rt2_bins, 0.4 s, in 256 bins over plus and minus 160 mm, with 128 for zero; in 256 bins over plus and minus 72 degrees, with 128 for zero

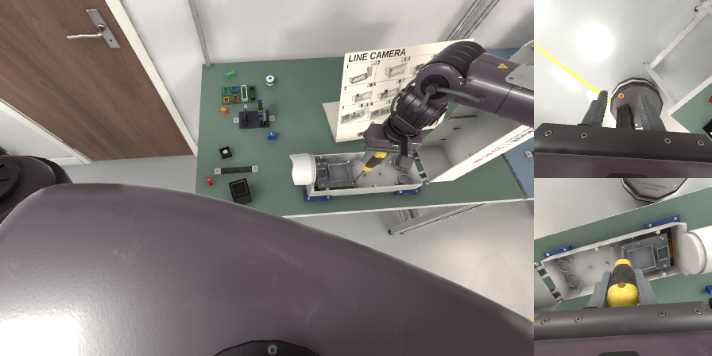R 490 -146 1051, 0 0 -100, -24 97 0, 31. L 109 539 1055, -1 0 -100, 87 -50 0, 44. Base. Head 20 66. Camera 110 22 1599, 38 14 -91, 34 -94 0

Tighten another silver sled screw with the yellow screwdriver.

0 126 130 128 128 128 214 255 128 128 128 128 128 128 154 128 128 128 128 128
